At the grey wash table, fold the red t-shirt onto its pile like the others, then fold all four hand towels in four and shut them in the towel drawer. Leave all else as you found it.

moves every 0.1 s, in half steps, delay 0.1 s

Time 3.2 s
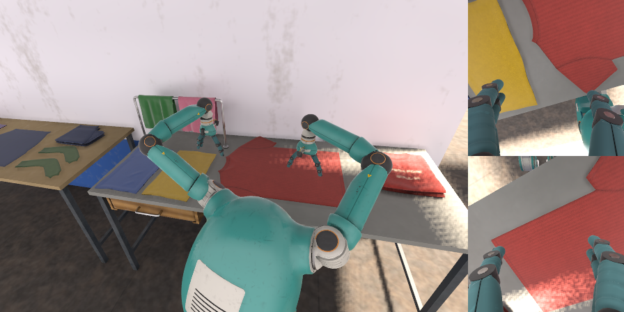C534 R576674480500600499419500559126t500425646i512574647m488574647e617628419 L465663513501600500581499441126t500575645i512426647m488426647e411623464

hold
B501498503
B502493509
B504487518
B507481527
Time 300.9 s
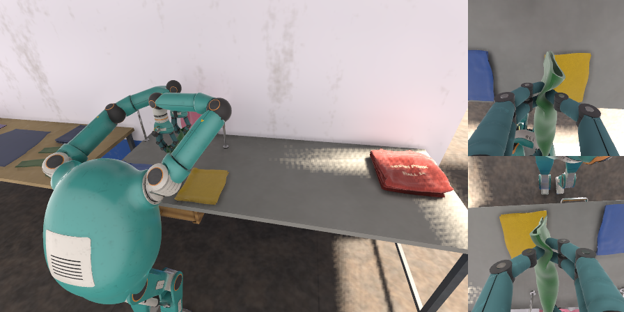C534 R418648495500600500403500524000t500490643i512507646m488507646e485589461 L428647534500600500597500476000t500507642i512491646m488491646e357609516

hold
hold
hold
hold
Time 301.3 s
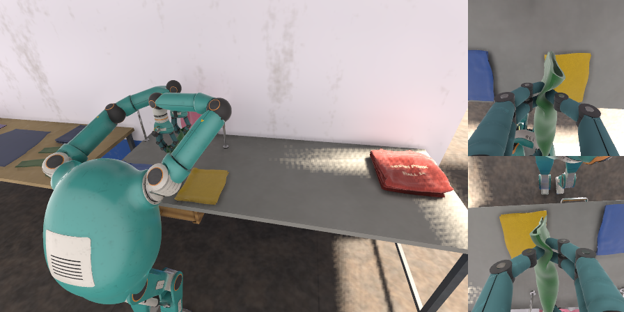C534 R418648495500600500403500524000t500490643i512507646m488507646e485589461 L428647534500600500597500476000t500507642i512491646m488491646e357609516

hold
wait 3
R498506498 L498506500
R496514499 L496514499
R493526497 L494526499
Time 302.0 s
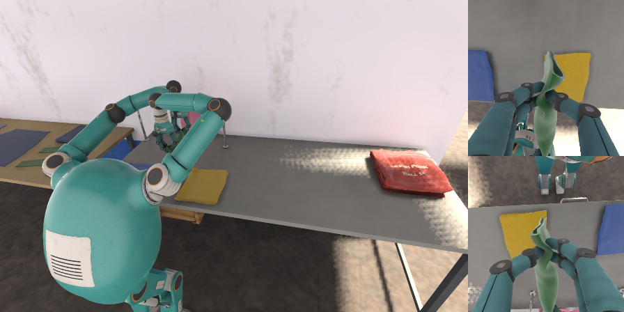C534 R418649495500600500403500524000t500490643i512507646m488507646e484589462 L427649534500600500597500476000t500507642i512491646m488491646e356609517

R489536496 L489536498
R481548495500500498500 L482548501500500498500
R475556498 L478556504
R472558501497500496500e470502536 L473560507499500496500
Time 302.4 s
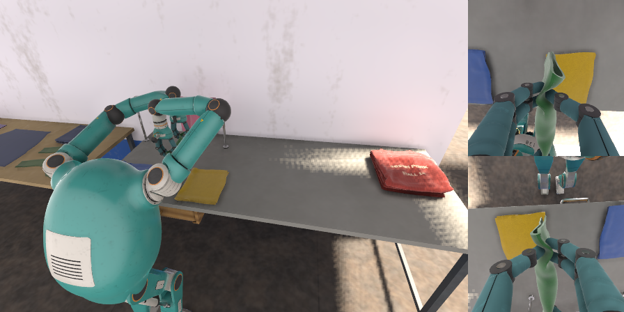C534 R415658494501600500403501524000t500490643i512507646m488507646e482591467 L425657534501600500597499476000t500507642i512491646m488491646e350615522

R470556503497500492500e457500544 L471558509497500492500
R464550504498500490500 L466552512496500490500
R461548507498500488500 L462548513498500488500
R459544509498500488500 L458546513498500486500
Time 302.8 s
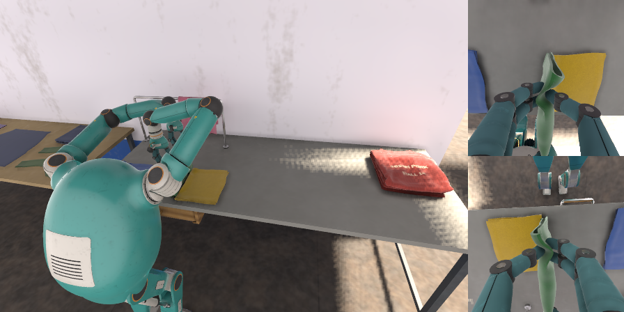C534 R408670495507600498403508524000t500490643i512507646m488507646e470592478 L418670536507600498597493476000t500508643i512491646m488491646e337622528

R455542508496500489500 L456542514496502487500
R453540508496500489500 L454540514496502489500
R453538510498500488500e419510538 L453540512498500488500
R453540512498500488500e421512534 L453540512498500488500
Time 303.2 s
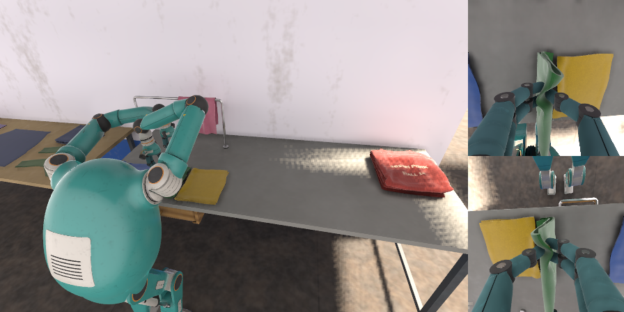C534 R396680497518598495405519524000t500490643i512507646m488507646e454594488 L407680539518598496595481476000t500508643i512491646m488491646e322629532

R453540512498500488500 L453540512496500489500
R453540512498500490500 L453540512496500489500
R453542510498500490500 L451544513496500490500
R453542512498500490500 L451542513498500490500
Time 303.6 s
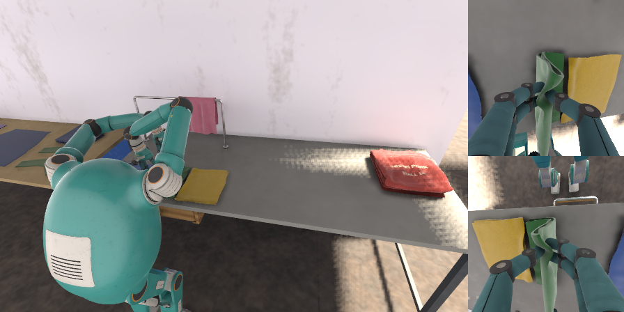C534 R386689499527596493407528523000t500489643i512507646m488507645e437600495 L397689542527596493593472477000t500508643i512491646m488491646e307637532

R453542512498500490500 L451542513498500490500
R453542512498500490500e427536513 L453542512498500490500t500493497
R453542510498500490500e430536508 L453542510498500490500
R451542511499500492500e430542506 L451542511496500490500
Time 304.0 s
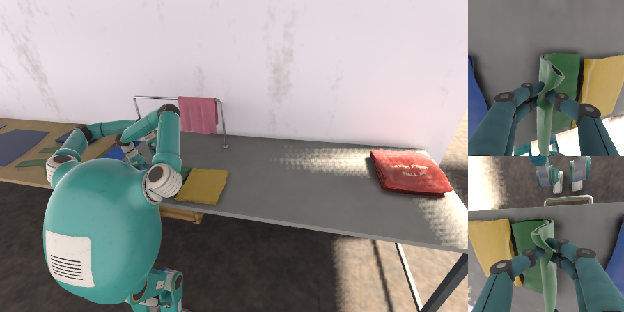C534 R377698502534594491409535523000t500489644i512507646m488507645e421609498 L388698544533594492591466477000t500508643i512491646m488491646e294643529

R451542513499500492500e432544504 L449542513497500492500
R453540512499500492500e435544497 L451542513499500492500e452516480
R455538512499500494500 L455540510499500492500
R463532510499500496500 L463530510499500494500
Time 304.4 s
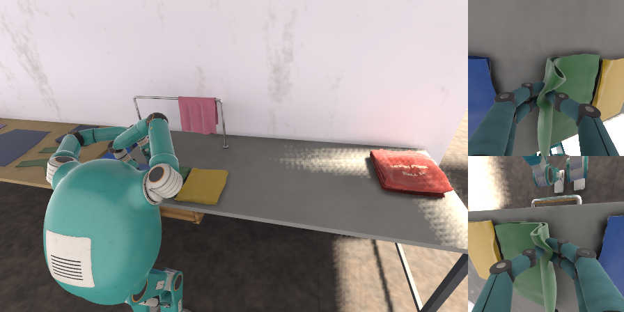C534 R365707505540591490412541522000t500489644i512507646m488507645e406619498 L376707547540591490588458478000t500508643i512491646m488491646e283647524

R472528505499498496500 L470528505499500496500
R481516505 L481516505
R487510504 L488510502500500498500
L494504501m500508497
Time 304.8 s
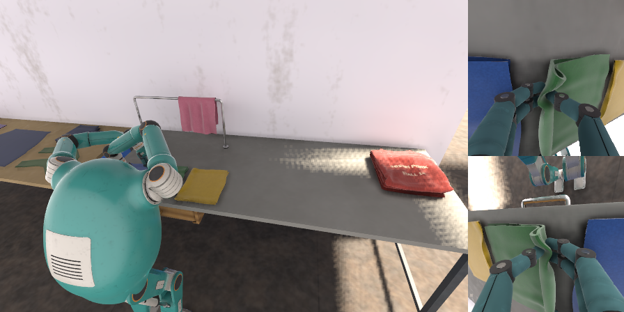C534 R361712506542590489412543521000t500489644i512507646m488507645e400624497 L371712548543590490587456478000t500508643i512491646m488491646e279649522

hold
hold
R500500500500500498500
Lt500492497
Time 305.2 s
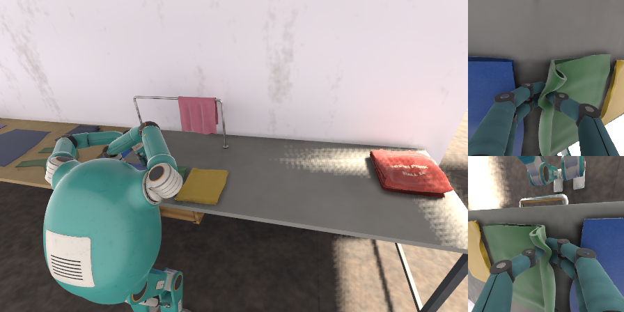C534 R361712506542590490412543521000t500489644i512507646m488507645e400625496 L371712548543590490587456478000t500508643i512491646m488491646e279649522

hold
hold
Li500508497m500509497
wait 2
Li500509496
Lt500491496
R500500500500500502500 L500500500500500502500
Rm500493497
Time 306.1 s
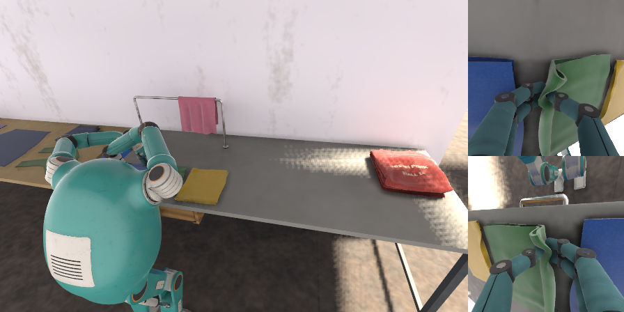C534 R361712506543590489413544521000t500489644i512507646m488507645e400625496 L371712548542590490587456478000t500508643i512491646m488492646e279649522

R500498500501500504500t500505498i500497498m500496498 L502498500501500504500t500496499i500505498m500505498
R500498498501500508500t500498500i500505500m500505500 L500498500501500508500t500504501i500497500m500497500
R500496500501500508500t500494502i500509501m500508501 L500498500501500508500t500508502i500493500m500493500
R498496500503500508500t500492502i500510501m500511501 L500498500501500508500t500509502i500493500m500493500
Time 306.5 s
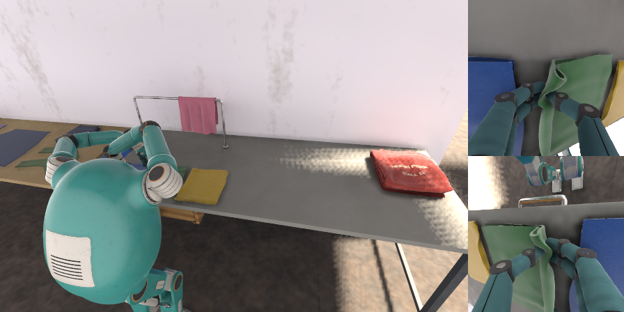C534 R361712506538592490411539522006t500487644i512511646m488511646e403623497 L371712548538592491589461478005t500511644i512489646m488489646e281648523

R496498501504500510500t500491502i500509501m500510501 L498496500502500510500t500510501i500491500m500491500
R498498500502500510500i500506500 L496496501502500510500t500506500i500494500m500494500
R498498502501500508500t500494500i500506500m500506500 L498498502503500508500t500507500i500493500m500493500
R496498501502500510500i500505500 L496498501504500510500
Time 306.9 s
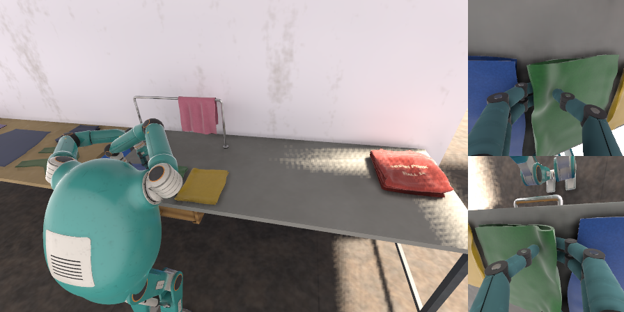C534 R360711506532594492408533522023t500479646i512519647m488520647e406622498 L370711548533594492591466477022t500520645i512481646m488481646e283646524

R492498501503500516500m500503500e519484503 L492498501503500516500
R490498502505500519500e527482503 L490498502503500520500i500498500m500498500
R487498504506502521500t500499500e529488505 L487498504506500521500
R481500505504500524500t500499500i500501500m500501500 L481498505506500523500t500501500i500499500m500499500
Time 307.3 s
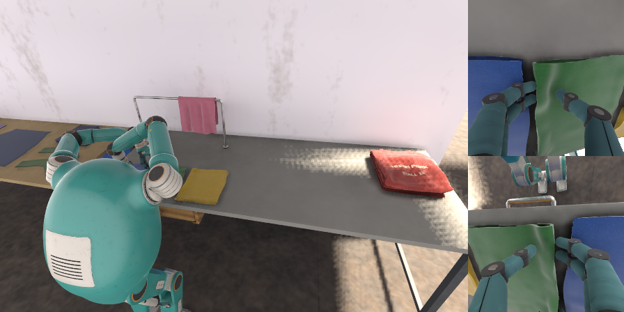C534 R358711506521598495405521523030t500476646i512523647m488523646e411618499 L368711549521598495595479476030t500524646i512477646m488477646e286644526

R479500506506500521500t500499500 L479500506506500521500i500499500m500499500
R475498506505500517500t500498500i500501500m500502500 L477498506505500517500t500502500i500498500m500499500
R471498507502500514500i500501500 L472498505502500514500m500499500
R469498507502500510500i500502500 L469500507502500510500m500498500
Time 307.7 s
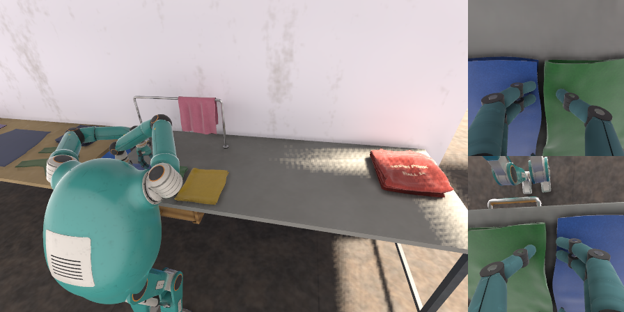C534 R352711508506600498403506524032t500475646i512524647m488524647e414619500 L363711550506600499597494476032t500525646i512476646m488476647e288641527

R471500507503500508500i500501500m500501500 L469500507501500508500t500501500
R477496506503500506500t500498500i500503500m500503500 L475496506501500508500t500502500i500498500m500497500
R487484504500498502500 L483484505501498504500t500502500
R493472505t500496500i500504500m500504500 L487470506500496498500t500504500i500496500m500496500
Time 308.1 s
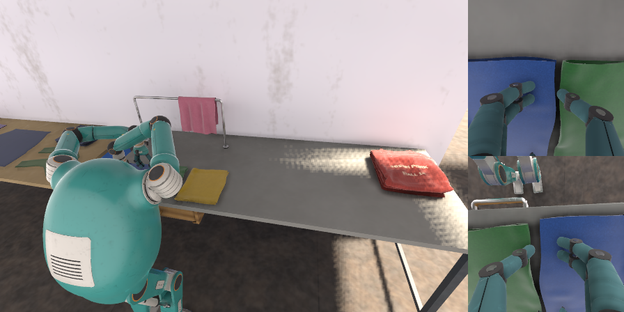C534 R346710509501600500403501524036t500473646i512526647m488526647e413620500 L357710552500600500597500476036t500527646i512474646m488474647e286640526

R495458505500496498500 L489456506499496496500
R497448507499496496500t500497500i500503500m500503500e497474492 L493450505499496496500t500503500i500497500m500497500
R501450506499494496500t500498500e496468490 L497450507499494496500i500498500
R505456505499490494500 L499456506499492494500
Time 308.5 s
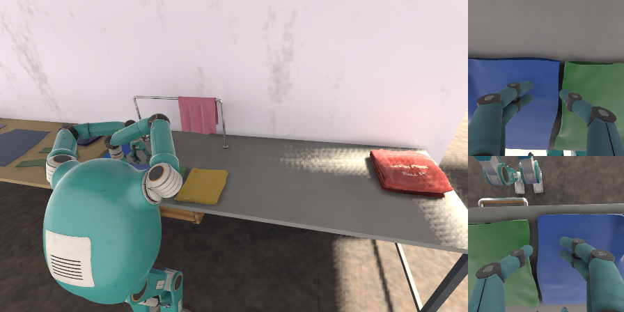C534 R345699511503600500402503520044t500469646i512530647m488530647e412614498 L355699553503600500598497480044t500531646i512470646m488470647e283635524

R509460507499486494500 L503460506499488494500
R516460507499486494500 L507458507499484494500e497478496
R527462505499484492500 L511464506499484494500e502478498
R535464504501484492500 L514464508501484494500
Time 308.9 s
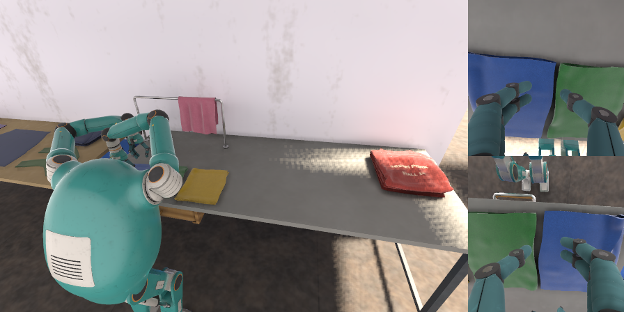C534 R348691512507600499401507511045t500469646i512530647m488531647e414610497 L356691555508600500599492489044t500531646i512470646m488470647e283631523

R539466505501484494500 L516466507501484494500
R546466506499484494500 L519466507499484494500
R554466505499484492500 L523466506499484492500
R560468504499484492500 L525468506501484492500
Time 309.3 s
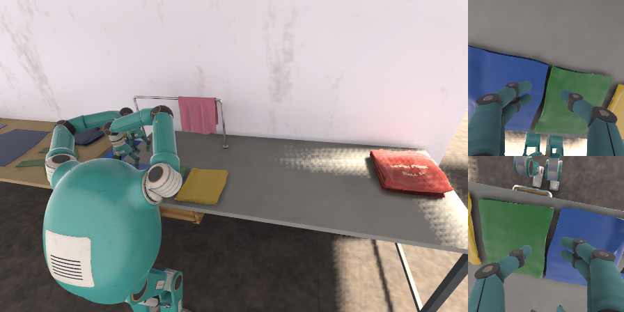C534 R358683513512599501401512498045t500469646i512530647m488531647e422605497 L360683556512599501599487502044t500531646i512470646m488470647e284629524

R558472504499484494500 L525472506501484494500
R549478504501488494500e539478491 L523476506499488496500
R535486504501492496500 L517486503500492498500
R521490502500496498500 L511492502500494498500
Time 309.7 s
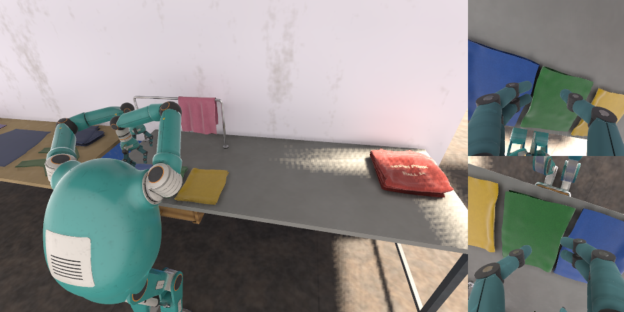C534 R371677514516599503402517487045t500469646i512530647m488531647e431601495 L365677557516599502598483513044t500531646i512470646m488470647e287627525

L504496501
R502500500
hold
hold
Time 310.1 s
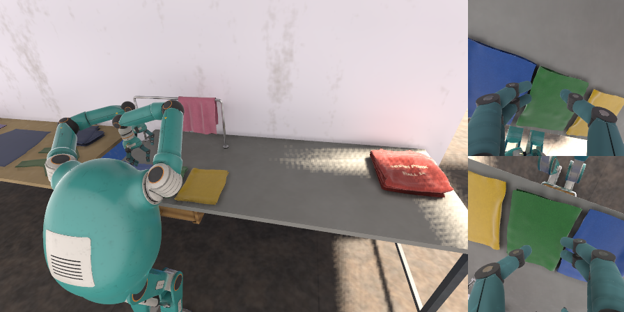C534 R372677514517599502402517487045t500469646i512530647m488531647e432601495 L366677558517599502598483514044t500531646i512470646m488470647e288627525

R502500502500498498500 L500500500500498500500
R507498503500496498500 L502498500500496498500
R515494504500492498500 L504494501502494498500
R521492504501488496500 L504492501501490496500
R528490507501484496500 L507490503501484494500
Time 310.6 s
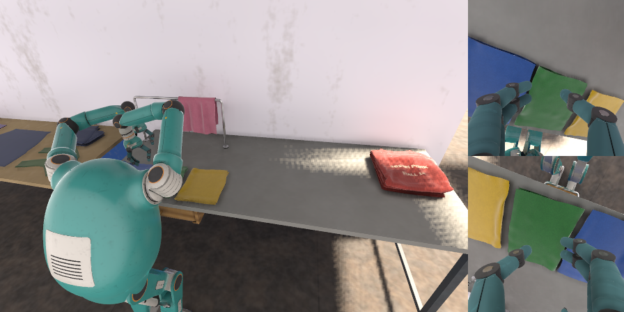C534 R374676515518598503403519482045t500469646i512530647m488531647e434600495 L366676558518598504597481518044t500531646i512470646m488470647e287627525

R534488510501482494500 L509490503501480494500
R543486515503478491500 L511486504503478493500
R548482518503474491500e531488491 L513482504503474491500
R553480523504472489500e534486488 L517480503505472491500
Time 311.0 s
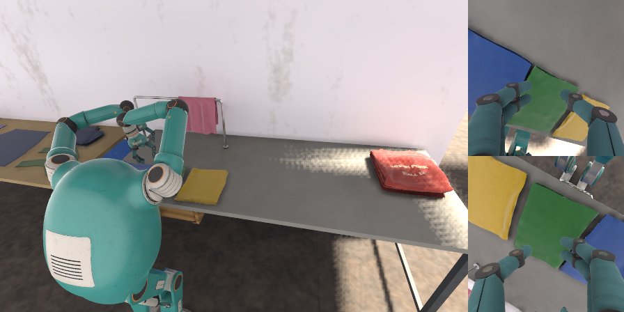C534 R384672518523597509409524465045t500469646i512530647m488531647e440599494 L369672559523597509590475535044t500531646i512470646m488470647e287626524

R555478527506470489500e536488488 L517478505506470489500
R555478527506470489500e538484483 L519478507506470489500
R554478529506472489500 L519476507506472489500
R553478533506472489500 L521478506506472489500
